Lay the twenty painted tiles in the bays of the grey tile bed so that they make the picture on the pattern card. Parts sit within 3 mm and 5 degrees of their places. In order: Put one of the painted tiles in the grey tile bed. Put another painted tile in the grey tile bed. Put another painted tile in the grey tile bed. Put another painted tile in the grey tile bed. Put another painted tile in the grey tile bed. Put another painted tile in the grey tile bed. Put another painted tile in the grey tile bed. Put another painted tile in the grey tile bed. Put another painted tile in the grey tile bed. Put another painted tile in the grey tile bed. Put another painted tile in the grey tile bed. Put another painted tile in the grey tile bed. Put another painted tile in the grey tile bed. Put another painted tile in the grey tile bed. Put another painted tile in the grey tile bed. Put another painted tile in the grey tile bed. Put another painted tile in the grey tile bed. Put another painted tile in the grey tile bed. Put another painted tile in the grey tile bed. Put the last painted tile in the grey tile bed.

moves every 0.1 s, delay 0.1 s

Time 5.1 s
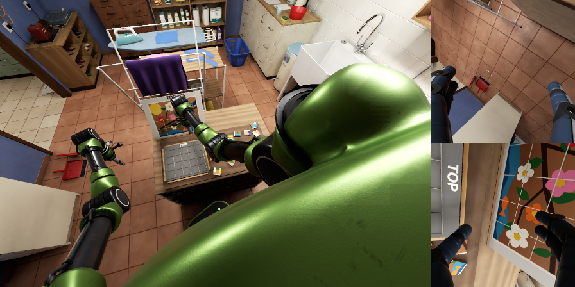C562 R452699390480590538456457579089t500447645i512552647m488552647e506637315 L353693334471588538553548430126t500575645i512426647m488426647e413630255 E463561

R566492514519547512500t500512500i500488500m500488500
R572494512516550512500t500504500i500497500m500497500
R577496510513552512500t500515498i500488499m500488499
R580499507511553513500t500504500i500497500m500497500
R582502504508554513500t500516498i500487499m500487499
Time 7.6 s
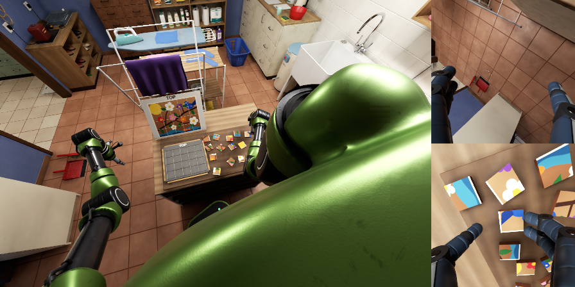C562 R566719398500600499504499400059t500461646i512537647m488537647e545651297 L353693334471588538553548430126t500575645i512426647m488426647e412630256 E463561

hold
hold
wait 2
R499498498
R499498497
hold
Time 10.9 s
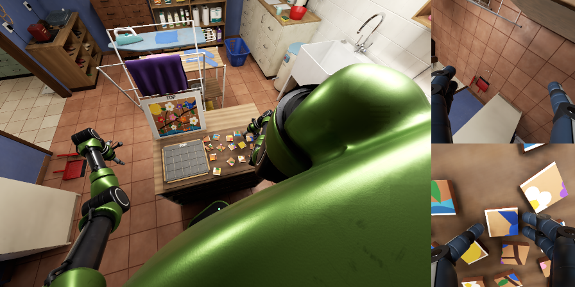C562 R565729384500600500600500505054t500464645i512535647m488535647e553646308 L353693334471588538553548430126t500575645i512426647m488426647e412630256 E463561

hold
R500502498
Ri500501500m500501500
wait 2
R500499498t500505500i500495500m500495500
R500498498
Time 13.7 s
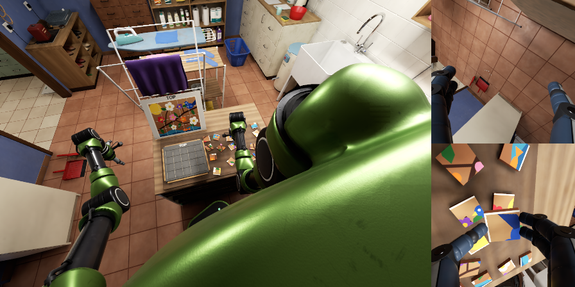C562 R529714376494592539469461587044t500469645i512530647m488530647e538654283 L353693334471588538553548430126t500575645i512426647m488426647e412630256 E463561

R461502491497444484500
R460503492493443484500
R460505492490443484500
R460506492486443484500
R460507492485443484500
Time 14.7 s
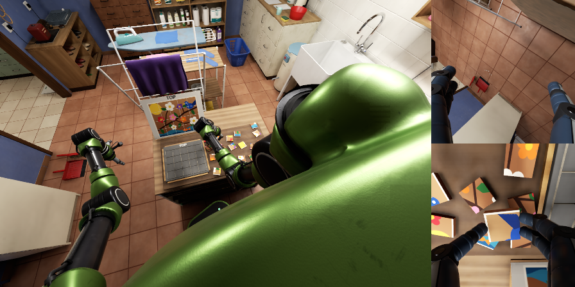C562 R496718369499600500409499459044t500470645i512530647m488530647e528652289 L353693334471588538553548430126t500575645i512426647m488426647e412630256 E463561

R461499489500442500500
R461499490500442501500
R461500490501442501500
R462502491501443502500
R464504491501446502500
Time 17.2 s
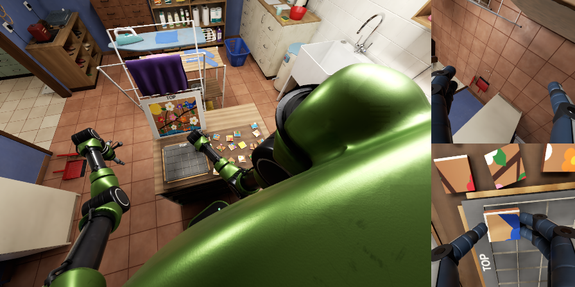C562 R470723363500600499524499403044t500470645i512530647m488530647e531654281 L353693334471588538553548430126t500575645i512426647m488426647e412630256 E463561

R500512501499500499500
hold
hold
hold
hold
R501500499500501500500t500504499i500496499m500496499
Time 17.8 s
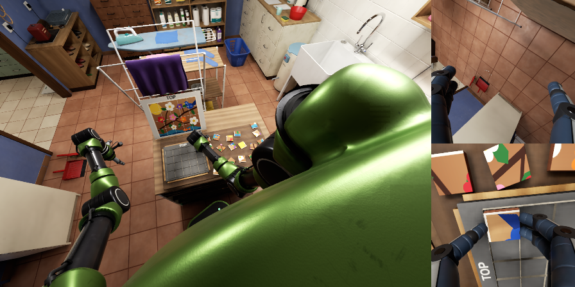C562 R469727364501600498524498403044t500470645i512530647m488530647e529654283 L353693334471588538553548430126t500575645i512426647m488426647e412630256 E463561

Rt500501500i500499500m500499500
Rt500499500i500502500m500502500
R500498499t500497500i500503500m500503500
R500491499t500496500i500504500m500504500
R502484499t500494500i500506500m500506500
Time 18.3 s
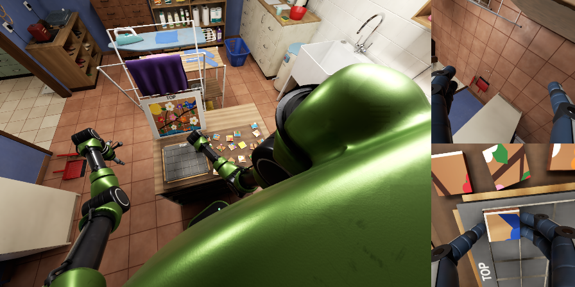C562 R469727363501600498523498403048t500467645i512532647m488533647e529654283 L353693334471588538553548430126t500575645i512426647m488426647e412630256 E463561

R512480502500503500500
R525481506500507500500m500503500
R542485512500513501500
R557490516500518500500
R568495519501522500500
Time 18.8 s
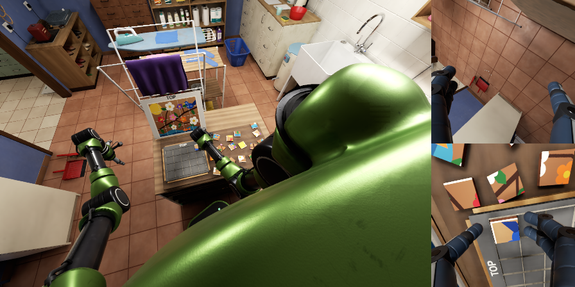C562 R478720366501600498515498401058t500462645i512537647m488537647e532654281 L353693334471588538553548430126t500575645i512426647m488426647e412630256 E463561

R574497520501524500500
R577499521501524500500
R578499521501525500500
R578499522501525499500
R578500521501525499500
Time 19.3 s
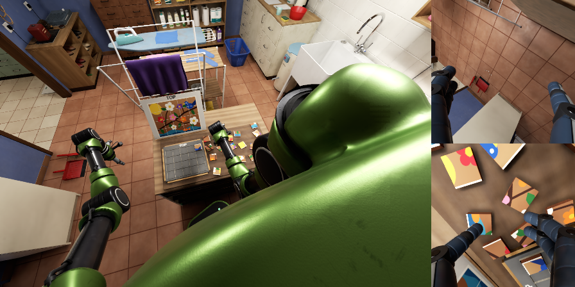C562 R508719375499600498481498402059t500462645i512538647m488537647e536655278 L353693334471588538553548430126t500575645i512426647m488426647e412630256 E463561

R578500521500525499500
R579500521500525499500
R579499522501525499500
R579499522501525499500
R578500522501525499500
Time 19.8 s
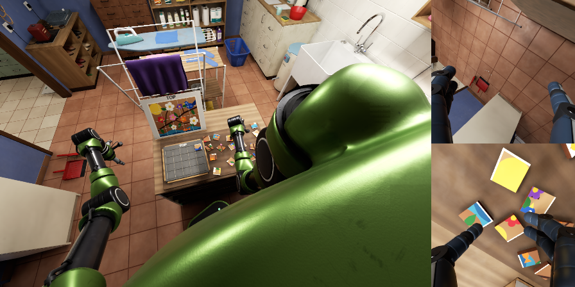C562 R539719384499600499448498414059t500462645i512538647m488537647e537654283 L353693334471588538553548430126t500575645i512426647m488426647e412630256 E463561

R577502522500525499500
R575505521500524498500
R572509520500523498500
R561515516501519499500
R547518513501515499500
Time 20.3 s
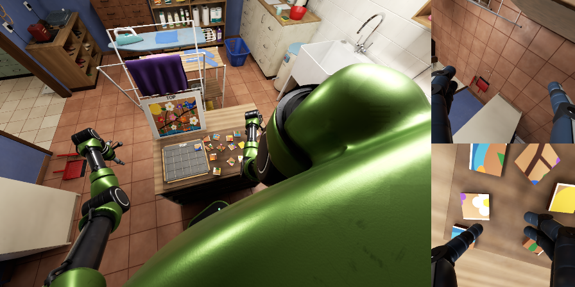C562 R570722393499600499422499437059t500462645i512538647m488537647e542651297 L353693334471588538553548430126t500575645i512426647m488426647e412630256 E463561

R528515507501509499500
hold
R504502500
hold
R500498499
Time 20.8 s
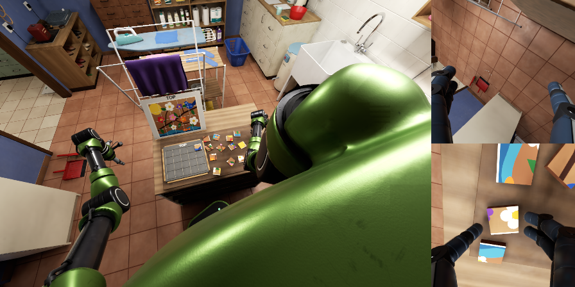C562 R579726396499600500416500445059t500462645i512538647m488537647e546648305 L353693334471588538553548430126t500575645i512426647m488426647e412630256 E463561

hold
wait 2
R499499499
hold
hold
R499506498500501500500
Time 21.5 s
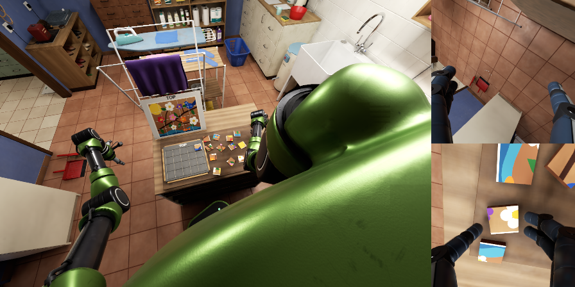C562 R579726396500600500416500445059t500462645i512538647m488537647e546648305 L353693334471588538553548430126t500575645i512426647m488426647e412630256 E463561

R499512498
R499515497
R500512498
R500507498
hold
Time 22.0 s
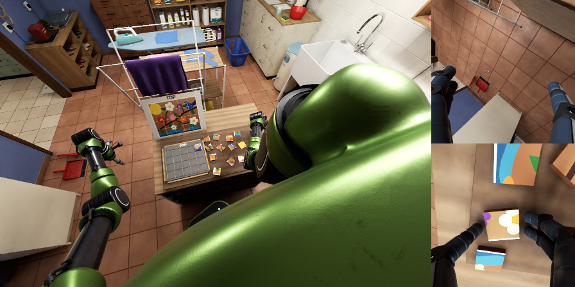C562 R579731396500600500416500446059t500462645i512538647m488537647e546648306 L353693334471588538553548430126t500575645i512426647m488426647e412630256 E463561

hold
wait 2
R500499498t500505500i500495500m500495500
R500498498500501499500
R500497499m500495500
R500497499500500499500t500505500i500495500m500495500
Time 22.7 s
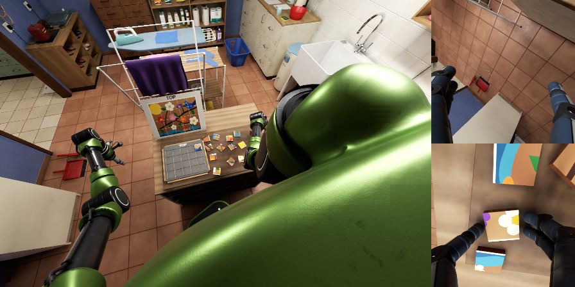C562 R579731396499600500416500446053t500465645i512535647m488535647e546648306 L353693334471588538553548430126t500575645i512426647m488426647e412630256 E463561

Ri500495500m500495500
Rt500505500i500495500m500495500
Rt500499500i500495500m500499500
R500498498t500503499i500498499m500498499
R500491499t500507499i500496499m500495499
R498482498t500510498i500495499m500494499
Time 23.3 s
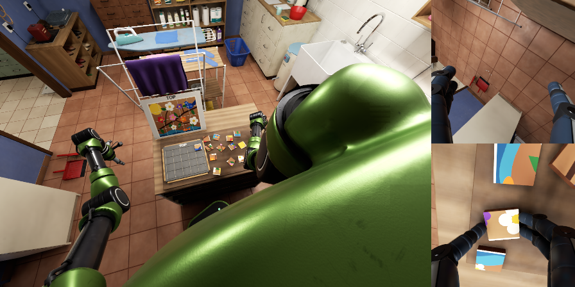C562 R579730396500600500416500446046t500467645i512530647m488531647e546648306 L353693334471588538553548430126t500575645i512426647m488426647e412630256 E463561

R488473496500501500500i500494499m500494499
R476469492t500509498i500493499m500492499
R458473487500503500500
R443480483500504500500
R432489480500505500500
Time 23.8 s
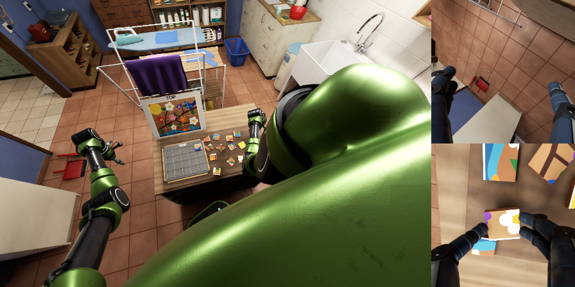C562 R573721394500600500415500447044t500470645i512530647m488530647e543650301 L353693334471588538553548430126t500575645i512426647m488426647e412630256 E463561

R426494479500505500500
R424498478500505501500
R423500477500505501500
R423500477500505501500
R423500477499505500500
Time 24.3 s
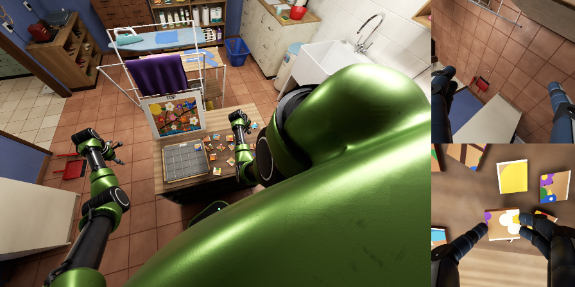C562 R544719386501600500411501453044t500470645i512530647m488530647e537653292 L353693334471588538553548430126t500575645i512426647m488426647e412630256 E463561

R423499478499505500500
R423500478499505501500
R422500478500505501500
R422500478500506501500
R422500477500506501500
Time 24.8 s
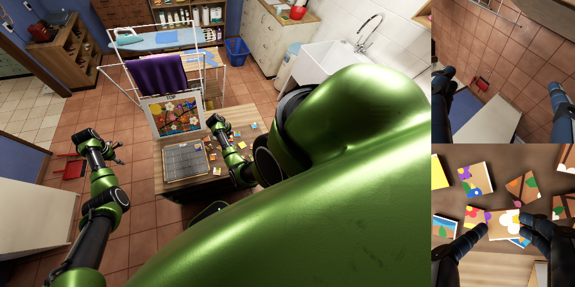C562 R512719377501600500408501460044t500470645i512530647m488530647e530652291 L353693334471588538553548430126t500575645i512426647m488426647e412630256 E463561

R423500477499506501500
R423499478499505501500
R422499478499505501500
R422500478499505500500
R423501477500505500500
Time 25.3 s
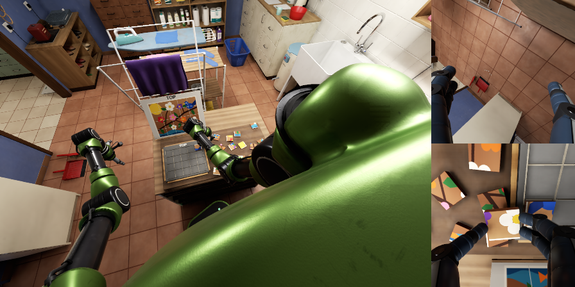C562 R481719368501600500405501467044t500470645i512530647m488530647e518649296 L353693334471588538553548430126t500575645i512426647m488426647e412630256 E463561

R425502478500505500500
R430504479500505501500
R441506483499504501500
R455508486499503501500
R474506491
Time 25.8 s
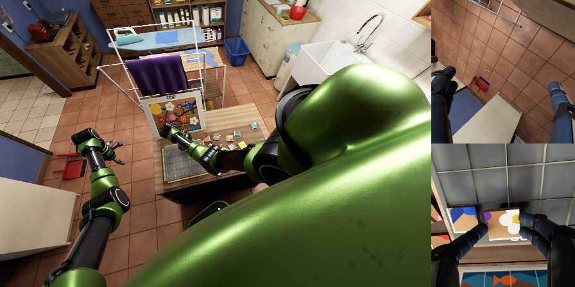C562 R451721359501600500403501474044t500470645i512530647m488530647e499640303 L353693334471588538553548430126t500575645i512426647m488426647e413630256 E463561

R488503495500501501500
hold
hold
hold
hold
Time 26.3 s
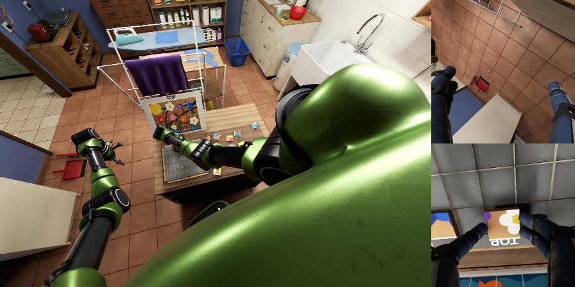C562 R444723357501600500403501476044t500470645i512530647m488530647e492635306 L353693334471588538553548430126t500575645i512426647m488426647e413630256 E463561

hold
hold
R502499500
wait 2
R502503500
R503507500
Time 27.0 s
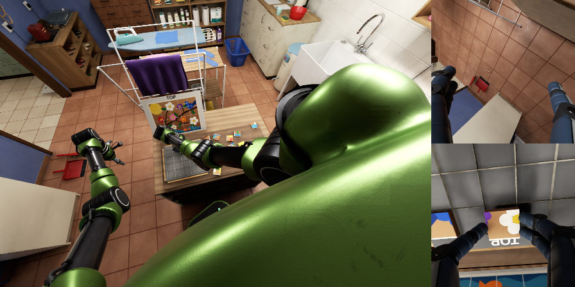C562 R444723357501600500403500476044t500470645i512530647m488530647e492635306 L353693334471588538553548430126t500575645i512426647m488426647e413630256 E463561

R503509500
R502508499
R501504499500500500500
hold
hold
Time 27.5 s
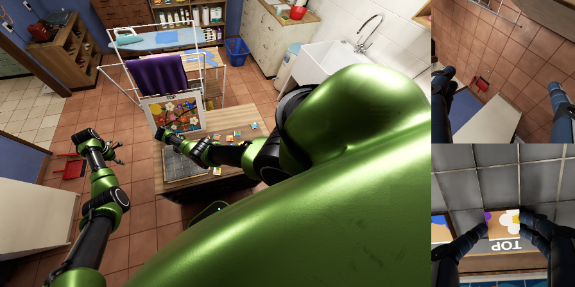C562 R444726357501600500403501476044t500470645i512530647m488530647e491633307 L353693334471588538553548430126t500575645i512426647m488426647e413630256 E463561

R502499499
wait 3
R502499499500501500500t500506499i500495499m500494499
Rt500502500i500498500m500498500
Rt500499500i500501500m500501500
R501498499t500498500i500502500m500502500
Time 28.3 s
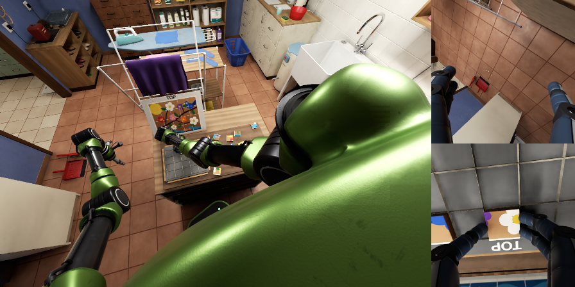C562 R444726357501600500403501476044t500469645i512530647m488530647e490633307 L353693334471588538553548430126t500575645i512426647m488426647e413630256 E463561

R501492499500499500500t500497500i500504500m500503500
R503484499t500496500i500504500m500504500
R512480500t500497500
R524481502500498500500
R541486504500497500500t500499500
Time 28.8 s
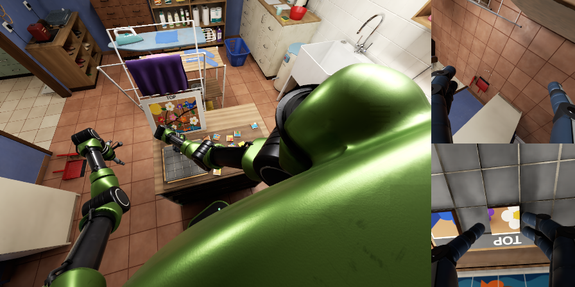C562 R446722358501600500403501476053t500465645i512535647m488535647e493636305 L353693334471588538553548430126t500575645i512426647m488426647e413630256 E463561

R555490506500496500500
R566494507500496500500
R572497507500495500500
R575499507500495500500
R575500508500495500500
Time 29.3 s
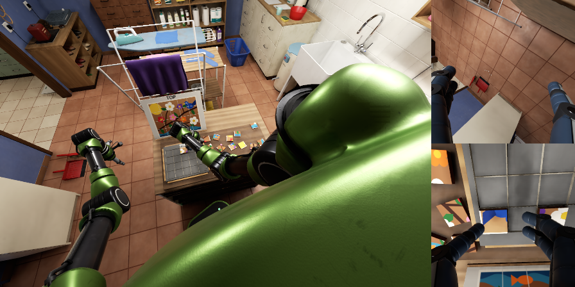C562 R469719361500600499405500470054t500464645i512535647m488535647e511647297 L353693334471588538553548430126t500575645i512426647m488426647e412630256 E463561

R575500508500495500500
R575499508501495499500
R574499507501495499500
R574499507501495499500
R574500508500495500500
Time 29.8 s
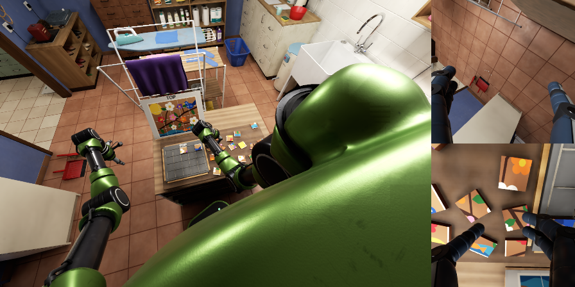C562 R499719365500600499407500463054t500464645i512535647m488535647e528653287 L353693334471588538553548430126t500575645i512426647m488426647e412630256 E463561

R574500508500494500500
R574501508501494500500
R574502507501495499500
R572505507501495499500
R568509507501495499500
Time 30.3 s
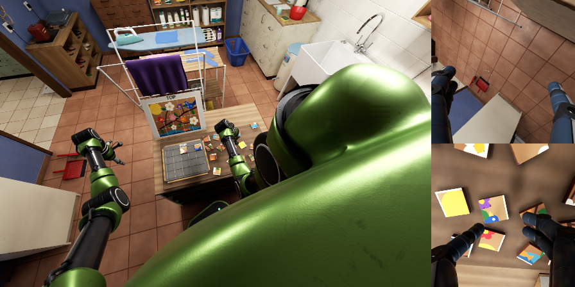C562 R529719369499600499410499456054t500464645i512535647m488535647e537654279 L353693334471588538553548430126t500575645i512426647m488426647e412630256 E463561

R557515506
R544519504501497499500
R527515503
hold
hold
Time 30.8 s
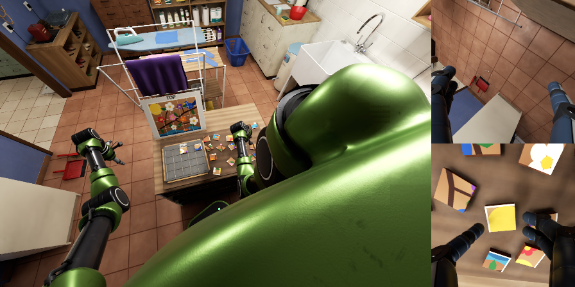C562 R549725371500600499412500452054t500464645i512535647m488535647e538655277 L353693334471588538553548430126t500575645i512426647m488426647e412630256 E463561

hold
R500499499500500500500
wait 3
R500500499
R500501499
R500507498
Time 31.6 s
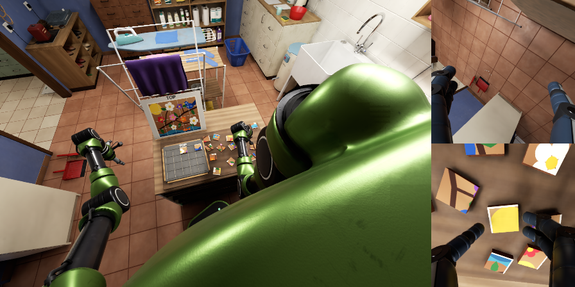C562 R550726371500600499412500452054t500464645i512535647m488535647e538655278 L353693334471588538553548430126t500575645i512426647m488426647e412630256 E463561

R501513497501500500500
R501515497
R501512497
hold
R500502499
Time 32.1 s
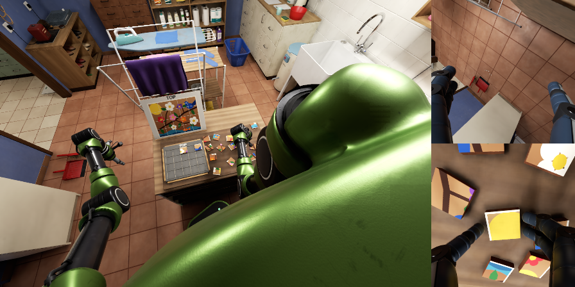C562 R550730371500600500412500452054t500464645i512535647m488535647e538655278 L353693334471588538553548430126t500575645i512426647m488426647e412630256 E463561

hold
hold
hold
Rm500500499
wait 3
Rt500505500i500495499m500496500
Ri500495500
Rt500505500i500495500m500496500
Rt500505500i500495500m500496500
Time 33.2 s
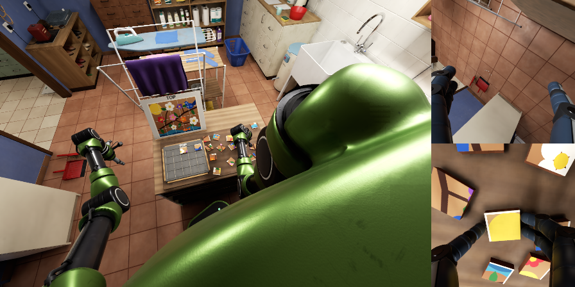C562 R550731371500600500412500452048t500467645i512532646m488533646e538655278 L353693334471588538553548430126t500575645i512426647m488426647e412630256 E463561

Rt500499500i500501500m500496500
R500498499t500501500i500499500m500499500
R500491499t500505499i500496499m500497500
R498483498500501500500t500509498i500493499m500495499
R489474497501507501500t500510498i500493499
R477469495503516501500i500492499m500493499
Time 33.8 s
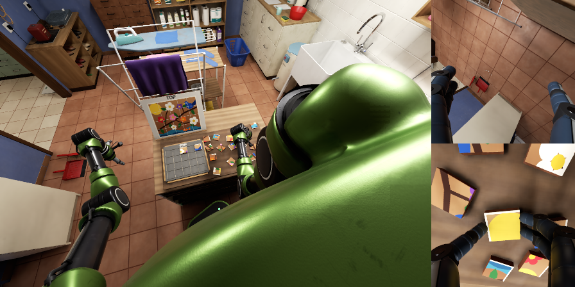C562 R550729370500600500412500452045t500469645i512531647m488531646e538655277 L353693334471588538553548430126t500575645i512426647m488426647e412630256 E463561

R460469493508529504500
R447473490512540507500
R436480488515548512500
R430486486515553516500
R428490486514554521500
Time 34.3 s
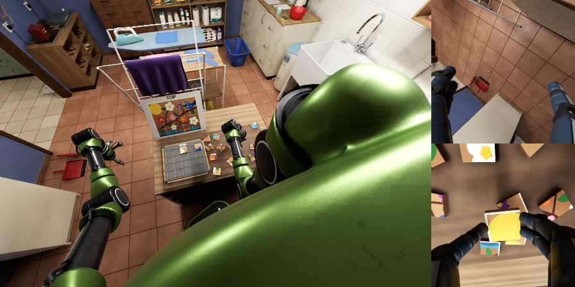C562 R533718368496599513401497490044t500470645i512531647m488531647e538655275 L353693334471588538553548430126t500575645i512426647m488426647e412630256 E463561

R427492486511554525500
R427493486506553527500
R427495487499552527500
R427497488493551526500
R426498488489551525500
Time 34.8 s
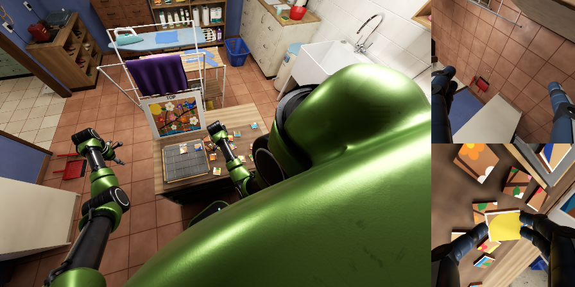C562 R503714363483592536426465557044t500470645i512531647m488531647e537655275 L353693334471588538553548430126t500575645i512426647m488426647e412630256 E463561

R425499488486551523500
R425500488483551520500
R425503488478552516500
R424505489475552511500
R424506489473553507500
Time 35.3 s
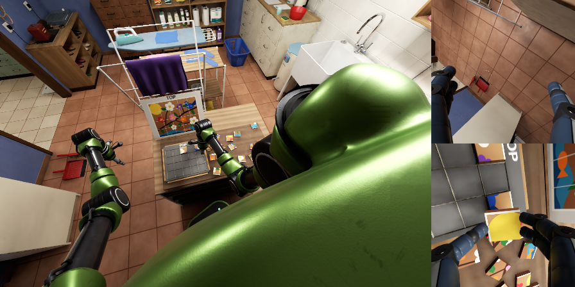C562 R473714359481593532495467594044t500470645i512531647m488531647e530653285 L353693334471588538553548430126t500575645i512426647m488426647e412630256 E463561

R424506490474554502500
R424507489476556498500
R424507489479556496500
R426507488484555496500
R430507489490552498500
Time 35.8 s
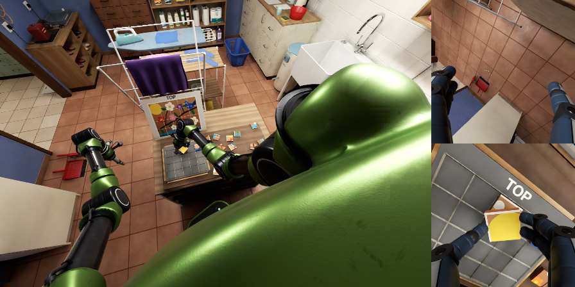C562 R443718354496600508565497576044t500470645i512531647m488531647e514647299 L353693334471588538553548430126t500575645i512426647m488426647e412630256 E463561

R441508490496544500500
R455509492499534501500
R473506495500521502500
R487503498
R496501499
